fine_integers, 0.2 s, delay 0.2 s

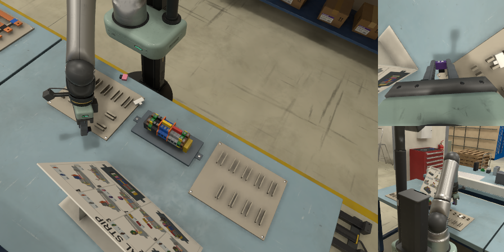R 590 231 61, 31 3 -95, -55 -81 -21, 27. Base. Camera 811 676 840, -48 -18 -86, -52 85 12
58973,23083,6106,-28374,9148,-4348,2670,0,0,0

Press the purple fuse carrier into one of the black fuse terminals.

56186,27067,7920,-26654,2290,-8238,0,-2,1,0
